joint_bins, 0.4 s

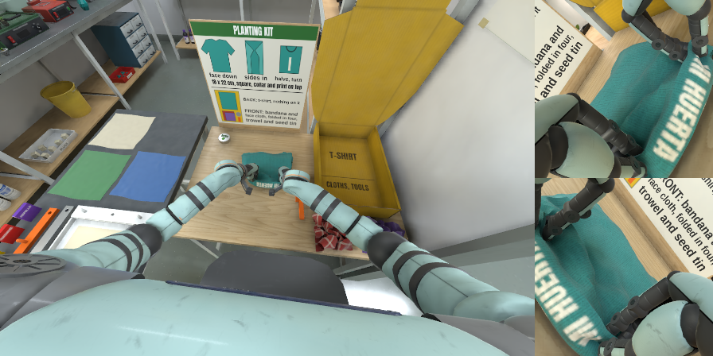R joints 32 11 -49 77 17 -64 65, 487 -4 808, 9 3 -100, 96 25 9, 1, tips 14 29 105, 19 42 105, 4 43 106. L joints 21 22 -34 86 34 -56 29, 487 116 810, 8 -4 -100, -90 42 -9, 1, tips 12 -31 106, 18 -44 106, 3 -46 105. Torso joints 348. Base. Head 7 55. Camera 81 9 1465, 53 7 -84, 12 -99 0

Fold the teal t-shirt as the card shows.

127 128 128 130 128 127 128 62 127 106 132 130 148 132 128 144 130 127 128 128 129 127 128 129 63 127 153 134 129 107 133 128 114 130 128 128 128 128 128 128
